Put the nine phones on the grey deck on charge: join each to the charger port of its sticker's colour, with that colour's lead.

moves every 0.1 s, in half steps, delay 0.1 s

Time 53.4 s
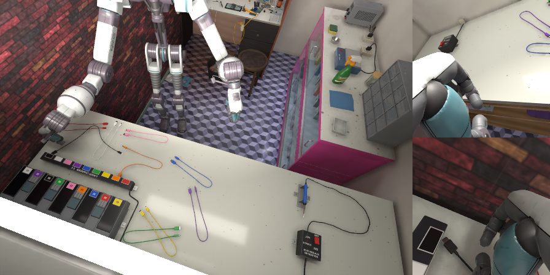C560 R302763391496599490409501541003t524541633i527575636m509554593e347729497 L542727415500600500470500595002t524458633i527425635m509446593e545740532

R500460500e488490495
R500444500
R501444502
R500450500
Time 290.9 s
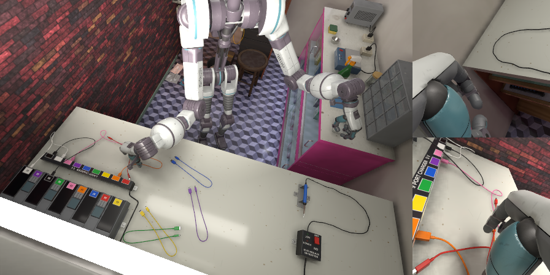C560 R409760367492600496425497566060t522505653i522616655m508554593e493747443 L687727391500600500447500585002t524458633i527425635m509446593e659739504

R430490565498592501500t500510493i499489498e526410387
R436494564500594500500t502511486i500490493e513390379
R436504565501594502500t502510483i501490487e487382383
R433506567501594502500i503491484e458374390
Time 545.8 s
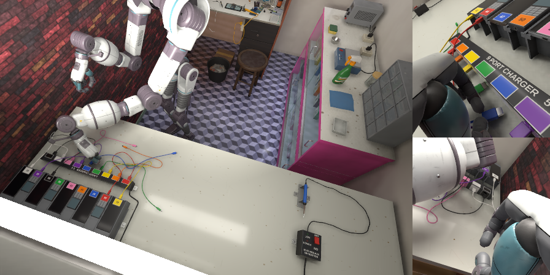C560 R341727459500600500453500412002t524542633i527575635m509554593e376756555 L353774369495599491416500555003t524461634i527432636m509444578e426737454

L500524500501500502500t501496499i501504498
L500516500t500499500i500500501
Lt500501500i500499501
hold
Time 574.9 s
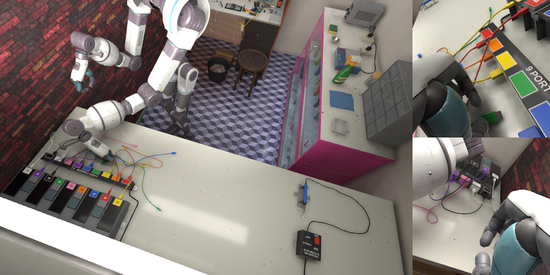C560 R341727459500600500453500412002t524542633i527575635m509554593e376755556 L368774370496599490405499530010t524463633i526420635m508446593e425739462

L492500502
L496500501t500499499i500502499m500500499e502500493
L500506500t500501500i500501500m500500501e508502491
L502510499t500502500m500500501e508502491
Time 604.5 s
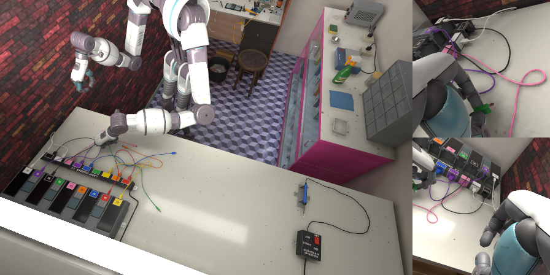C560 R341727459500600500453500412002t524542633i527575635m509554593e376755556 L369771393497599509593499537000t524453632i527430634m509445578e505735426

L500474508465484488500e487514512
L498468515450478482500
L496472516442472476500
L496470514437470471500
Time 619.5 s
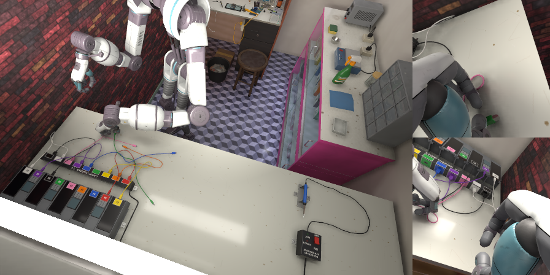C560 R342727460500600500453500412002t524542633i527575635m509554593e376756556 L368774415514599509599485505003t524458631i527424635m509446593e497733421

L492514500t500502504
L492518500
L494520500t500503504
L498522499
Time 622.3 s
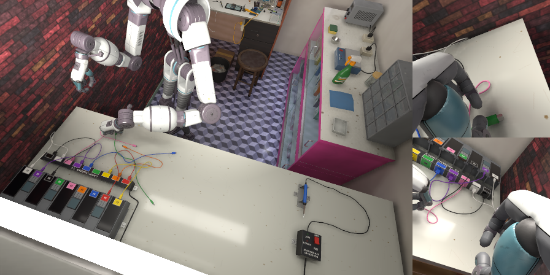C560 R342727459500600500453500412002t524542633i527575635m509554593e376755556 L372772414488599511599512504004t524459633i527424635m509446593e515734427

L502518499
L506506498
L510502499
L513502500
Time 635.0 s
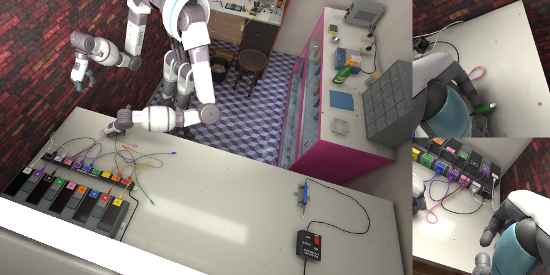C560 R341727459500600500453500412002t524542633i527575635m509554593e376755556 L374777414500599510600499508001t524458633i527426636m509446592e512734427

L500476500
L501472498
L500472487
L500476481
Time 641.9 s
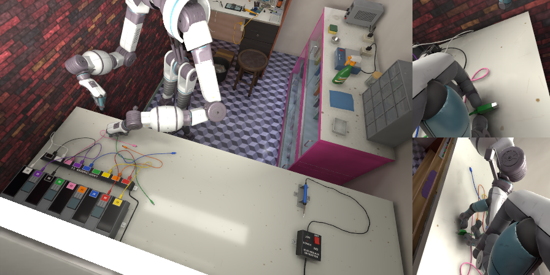C560 R356745439489591461582486445000t529554600i526559653m509554593e365752564 L377776413486598510598513512004t524459633i527424636m509446592e522735431

hold
hold
L498490499
L496484499
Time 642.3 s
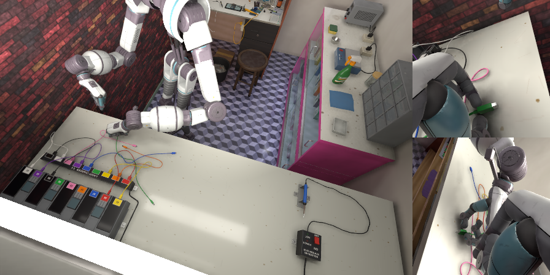C560 R356745439489591461582486444000t529554600i526559653m509554593e365752564 L377776413486598510598513512004t524459633i527424636m509446592e522735431

L494478500
L496480499
L496480495
L497484490
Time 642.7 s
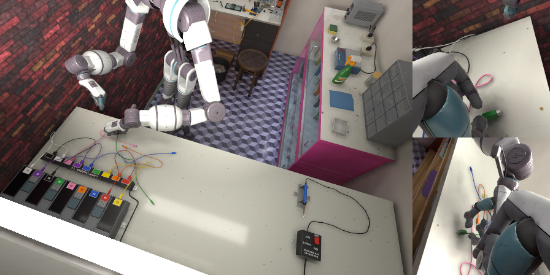C560 R356745439489591461582486444000t529554600i526559653m509554593e365752564 L376772413486598510598513512004t524459633i527424636m509446592e521734430

L498492492
hold
hold
hold
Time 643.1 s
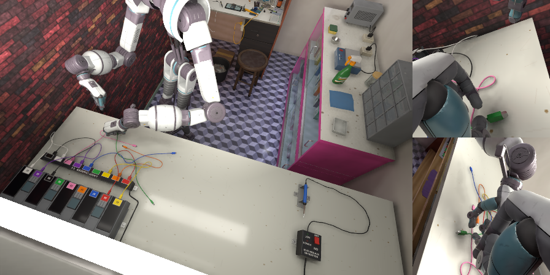C560 R356745439489591461582486444000t529554600i526559653m509554593e365752564 L375770412486598510598513512004t524459633i527424636m509446592e520734429

hold
hold
L497508509500504500500
L495516516500506500500
L495522512500504500500
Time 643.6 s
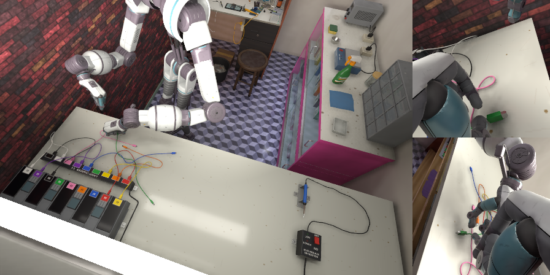C560 R356745439489591461582486444000t529554600i526559653m509554593e365752564 L375771412486598510599513511004t524459633i527424636m509446592e520734429

L499522504
L504514501
L508506500
L510500499
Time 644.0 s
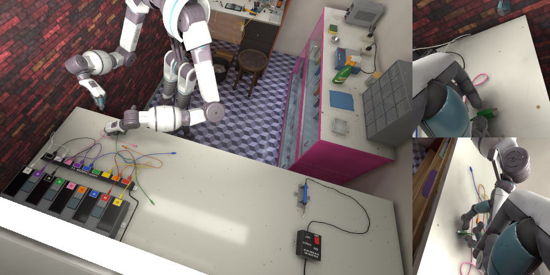C560 R356745439489591461582486444000t529554600i526559653m509554593e365752564 L375775414486598511599513509004t524459633i527424636m509446592e520735430

L511500501
L511502501
L510504499
L510504499
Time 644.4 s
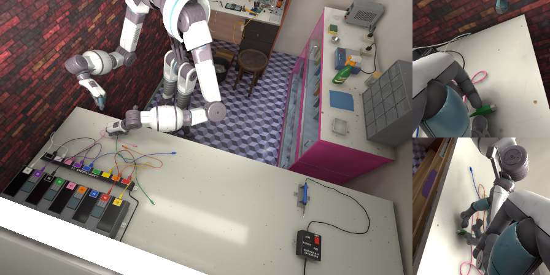C560 R356745439489591461582486444000t529554600i526559653m509554593e365752564 L377775414486598510599513509004t524459633i527424636m509446592e522734430

L508504500
L506506500
L506508498
hold
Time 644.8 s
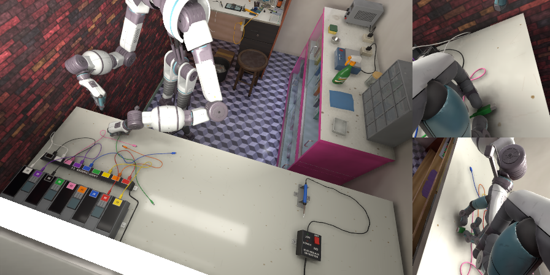C560 R356745439489591461582486444000t529554600i526559653m509554593e365752564 L379776414486598510599513509004t524459633i527424635m509446592e524733430

hold
hold
hold
Li499498501
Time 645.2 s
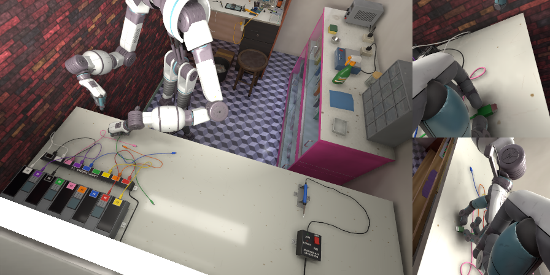C560 R356745439489591461582486444000t529554600i526559653m509554593e365752564 L379776414486598511599514509003t524459633i527425634m509446592e524733430

R503502495498496501500
R510510486496486501500e475488506 Li499498502
R517516480492474502500e460482506 Li499498502
R516518478490468501500e467484495
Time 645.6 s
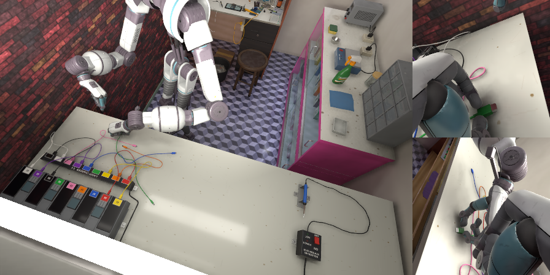C560 R357746438490591459584486448000t529554600i526559653m509554593e363751564 L379776414486598511599514509004t524460633i527425634m509446592e524733430

R517520480490464501500e481488485 L500506500i499498502
R513516481490464501500e487488479
R514514483489464499500 Li499497502
R512518486489462497500
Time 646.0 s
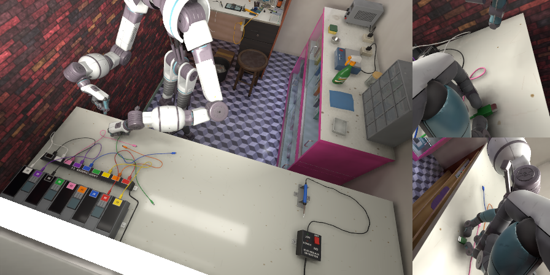C560 R361749433500587451595484472000t529554600i526559653m509554593e358748562 L379776414486598510599514509004t524460633i526424635m509446592e524733430

R510518484489462497500
R510518484489464497500 Li499498502
R512518484489464497500
R514518483491464497500e466472471
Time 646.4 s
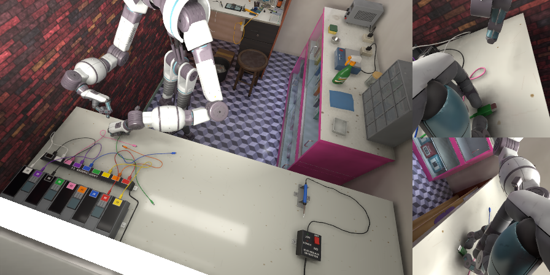C560 R364753430516583446598482501000t529554600i526559653m509554593e356746556 L379776414486598510599514509004t524460633i526424635m509446592e524733430

R516522483491464497500e463470469
R515526481493466496500e478474463
R521530479494472495500i500502501e483478465
R525530478496484499500e481478479
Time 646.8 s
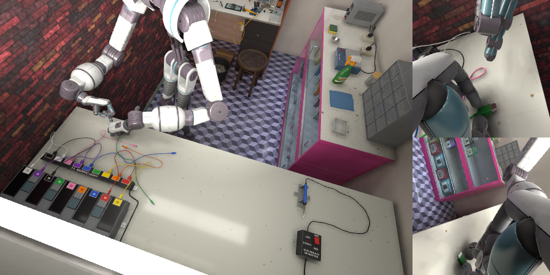C560 R369758426533578447594480528000t529554600i526559653m509554593e350740549 L379776414486598510599514509004t524460633i526424635m509446592e524733430

R526536482i500501500e481484493
R523530485500500500500e487488498 Li499499502
R518524490e497496497
hold
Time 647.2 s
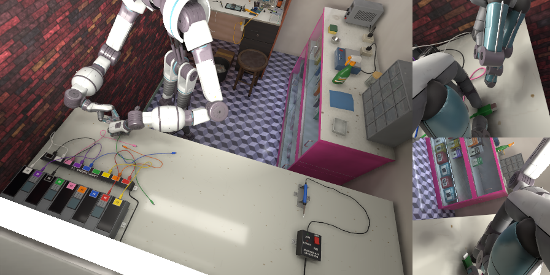C560 R374765422537577448591480536000t529554600i526559653m509554593e347737546 L379776414485598510599514509005t524460633i526423636m509446592e524733430

hold
hold
Li500501500
hold
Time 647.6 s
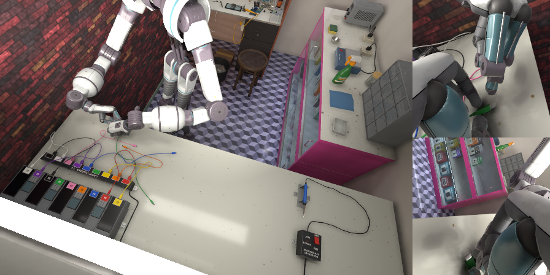C560 R375766422537577448591480535000t529554600i526559653m509554593e347737546 L379776414486598510599514509005t524460633i526422637m509446592e524733430

Li500502499
Li500501499
hold
hold
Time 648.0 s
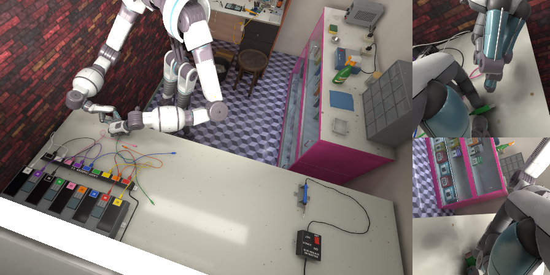C560 R375766422537577448591480535000t529554600i526559653m509554593e347737546 L379777414486598510599513509004t524460633i526423636m509446592e524733431

hold
hold
Re527516492
Re550530485
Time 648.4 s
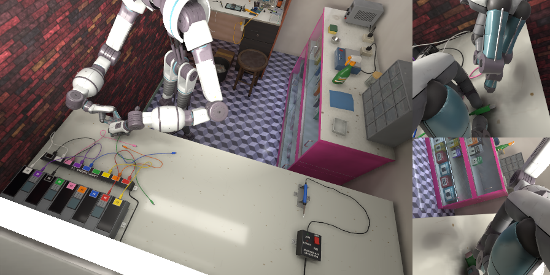C560 R375766422537577448591480535000t529554600i526559653m509554593e347737546 L379777414486598510599513509004t524460633i526424636m509446592e524733431

Re557532482
Re555528481
Re545520482
hold
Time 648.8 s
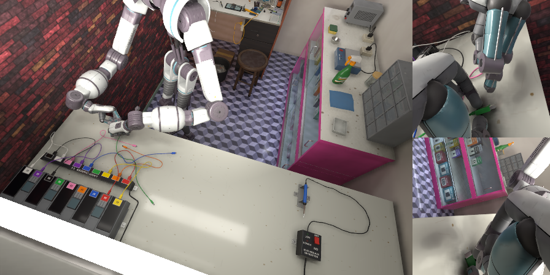C560 R375765422538576447591480536000t529554600i526559653m509554593e358743542 L379777414486598510599513509004t524460633i526424636m509446592e524733431

hold
hold
hold
hold
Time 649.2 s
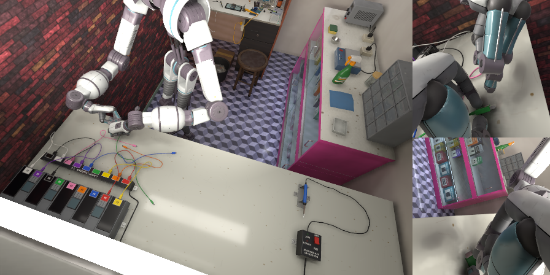C560 R375766422537577448591480535000t529554600i526559653m509554593e361744541 L379777414486598510599513509004t524460633i526424636m509446592e524733431

R505504494
R509508487e492494494
R510510484e486490494
R507510488e484490496
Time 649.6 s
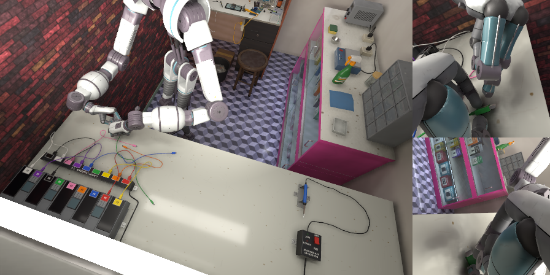C560 R376767420537577448591480535000t529554600i526559653m509554593e360743541 L379777414486598510599513509004t524460633i526424636m509446592e524733431

R507510489e487492498
R506508492e485492500
R507506496e486492502
R508506500e487494504
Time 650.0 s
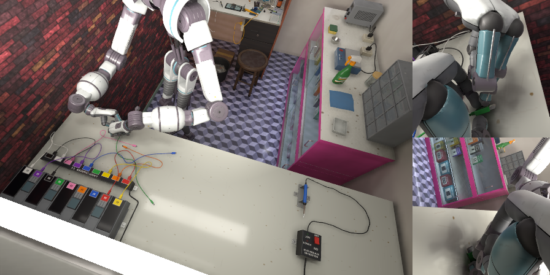C560 R378769418537577448591480535000t529554600i526559653m509554593e357741540 L379777414486598510599513509004t524460633i526424636m509446592e524733431

R510506499e487494506
R508506500e487494506
R504504501e487492504
R504506501e487494504
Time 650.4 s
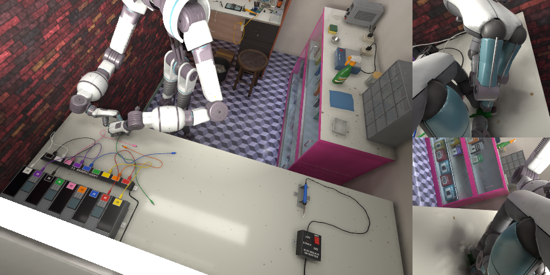C560 R380770418537577448591480535000t529554600i526559653m509554593e354740541 L379777414486598510599513509004t524460633i526424636m509446592e524733431

Re490496503
Ri499502501
hold
hold
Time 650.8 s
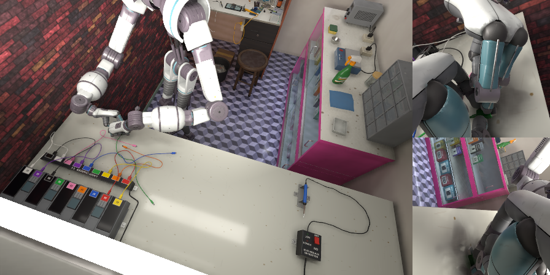C560 R380770418537577448591480535000t529554600i526559653m509554593e352739542 L379777414486598510599513509004t524460633i526424636m509446592e524733431

hold
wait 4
Ri500501500
Ri500500499
hold
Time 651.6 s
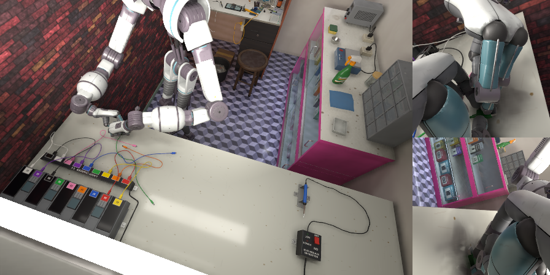C560 R380770418537577448591480535000t529554600i526560654m509554593e352739542 L379777414486598510599513509004t524460633i526424636m509446592e524733431

Ri500501500 L499500498501506496500
Ri500502501 L497500497500516487500
L494502495499516484500
L495504497499508482500
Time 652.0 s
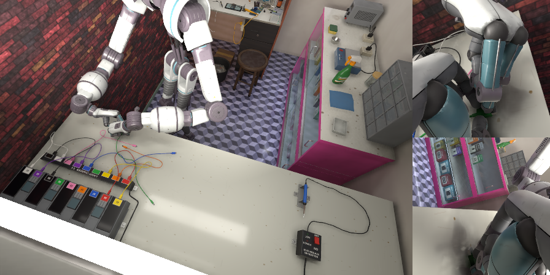C560 R380770418537577447591480535000t529554600i526559654m509554593e352739542 L379777414491599511600509504004t524460633i526424636m509446592e522732428

L498508499498502488500
Ri499500500 L499506498
Ri500499500 L502508499499500498500
hold
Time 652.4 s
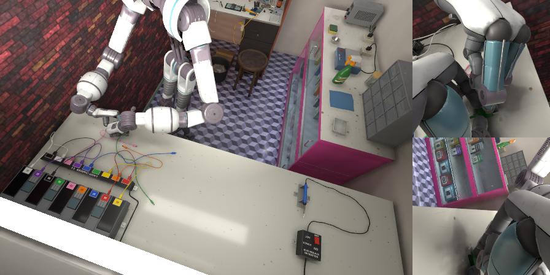C560 R380770418537577447591480535000t529554600i526561654m509554593e352739542 L379777413499599510600501500004t524460633i526424635m509446592e517731425

Li500501500
hold
Ri500499499 Lt501501501
Li500503501
Ri500498499 Lt500501501i500504501
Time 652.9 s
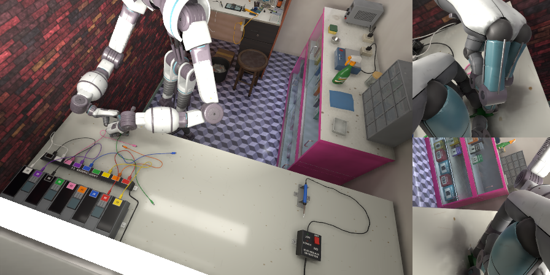C560 R380770418537576447591480535000t529554600i526561654m509554593e352739542 L379777413500599510600500500004t524459633i526424635m509446592e517731424

Li500504501
Lt500499500i500500499
Ri500497499 Lt501495498i501503498m500500498
Lt501491496i501507496m500500496
Ri500497499 Lt501489496i502510496
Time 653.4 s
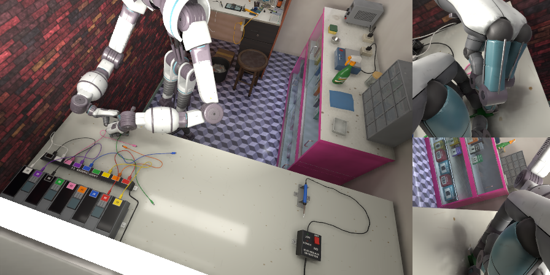C560 R380770418537576447591480535000t529554600i526560653m509554593e352739542 L379778413500599510600500500002t524459632i527426634m509446592e517731424

Ri501496499 Lm500500496
Li502510496m500500496
Lm500500496
Ri500498499 Lm500500496
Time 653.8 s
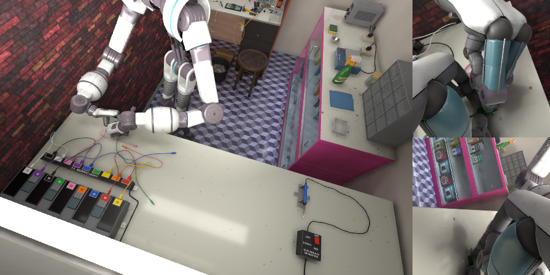C560 R380770418537576447591480535000t529554600i526559654m509554593e352739542 L379778413500599510600500500001t524457632i527426634m509446586e517731424

Lm500500496
hold
Ri500499500 Lm500499497
hold
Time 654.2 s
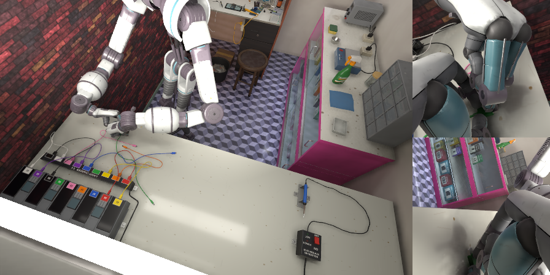C560 R380770418537576447591480535000t529554600i526559653m509554593e352739542 L379778413500599510600500500001t524457632i527426634m509446582e517731424

Re515508495
Ri500498499e539520490 Lm500499499
Ri500498499e556528485
Ri500498499e559528482
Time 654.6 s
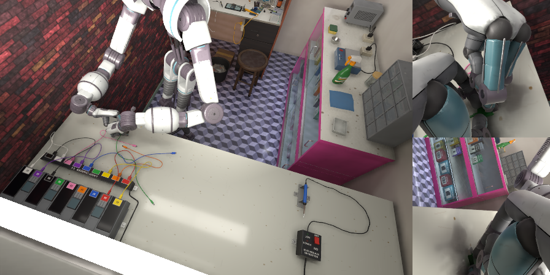C560 R380770418537576447591480535000t529554600i526559653m509554593e356741541 L379778413500599510600500500001t524457632i527426635m509445580e517731424

Ri501496499e561524479
Ri500497499e558520478
Ri501496499
Ri500499499e515504493
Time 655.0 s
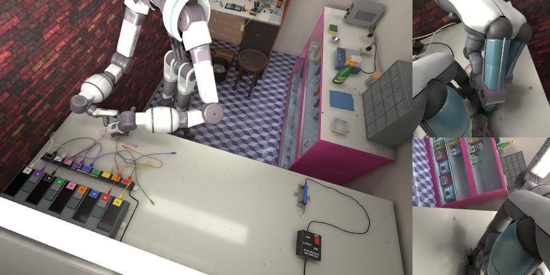C560 R380770418538576447591479536000t529554600i526558653m509554593e368746537 L379778413500599510600500500002t524457632i527426635m509444579e517731424

Ri500501500
hold
Ri500501500
hold
R499496502i499502500
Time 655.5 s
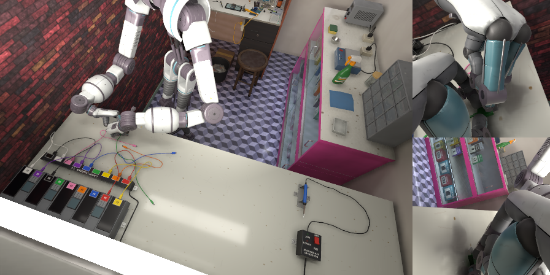C560 R380770418537576447591480535000t529553600i526558653m509554593e370746536 L379778413500599510600500500002t524457632i527426635m509444579e517731424

R495488506e482496510
R488476514e462492520
R480466525i500502501e451488530
R476460532e438482538 L500504500
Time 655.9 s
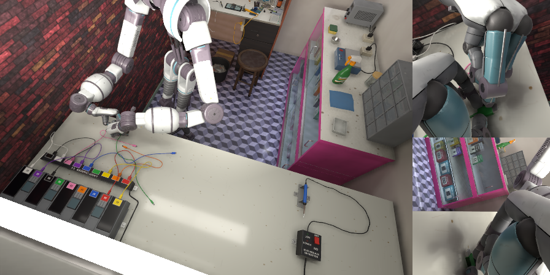C560 R379767419537577448591480535000t529553600i526558653m509554593e366746538 L379778413500599510600500500002t525457632i527426635m509444579e517731424

R475456535e427474543 L500502500
R475458533i499500500e429472543 L500498500
R478464530i500499500e440474535 L500492500t501491496m500500499
R487478519e463482522 L500478500t501495498i501506497
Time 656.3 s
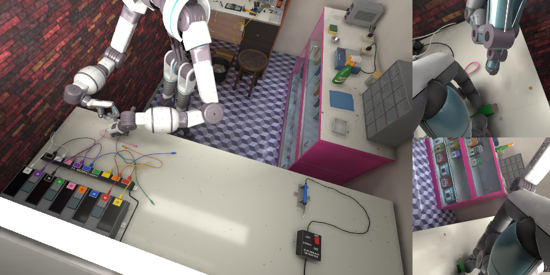C560 R374758426536577447592481535000t529554600i526560654m509554593e352741547 L379777413500599510600500500002t525457632i527426635m509444579e517731424

R496492507 L500466500t500497499i500504498
L502474499
hold
hold
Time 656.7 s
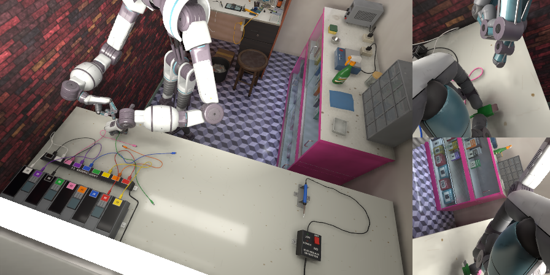C560 R372755429537577447591480535000t529554600i526559653m509554593e347739550 L379772413500600510600500500002t524458633i527426635m509444578e517729423

hold
hold
hold
hold
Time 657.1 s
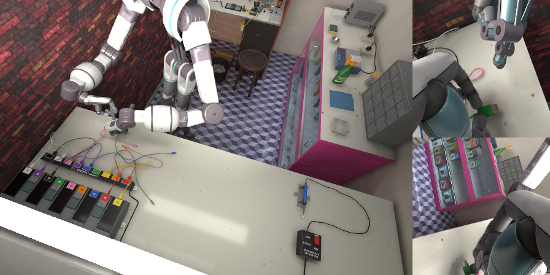C560 R372755429537577448591480535000t529554600i526559653m509554593e347739550 L379772413500599510600500500002t524458633i527426635m509444578e517729423

R502502499 L500500500
hold
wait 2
Re508504498
Re524514490
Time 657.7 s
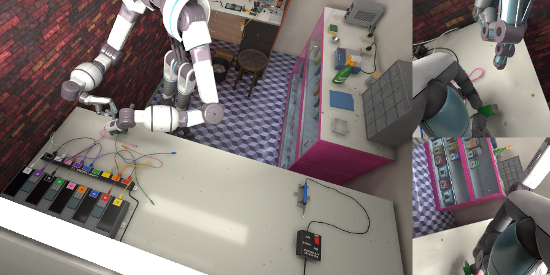C560 R372755429537577448591480535000t529554600i526559653m509554593e348739550 L379772413500599510600500500002t524458633i527426635m509444578e517729423

Re539522484
Re539522484 Lt501495498i501505498
hold
hold
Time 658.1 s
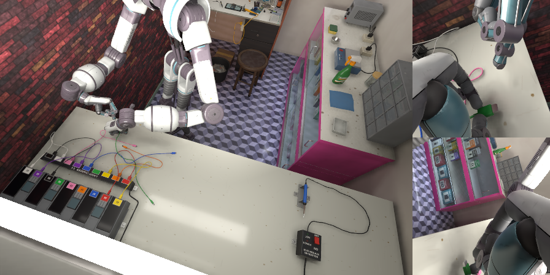C560 R372755429538576447591480535000t529554600i526559653m509554593e354742548 L379772413500599510600500500002t525458633i527426635m509444578e517729423

hold
hold
R499502502
R497500503504502501500
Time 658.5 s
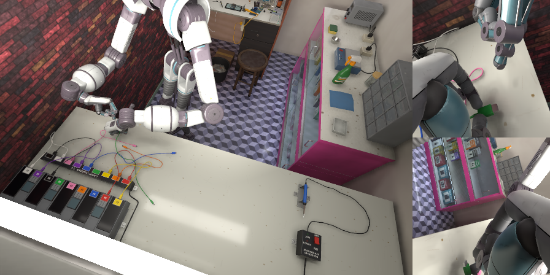C560 R372755429537577448591480535000t529554600i526559653m509554593e355743547 L379772413500599510600500500002t525458633i527426635m509444578e517729423

R495500504507504504500
R492500507510508505500
R488500510512510505500
R487500512516512505500
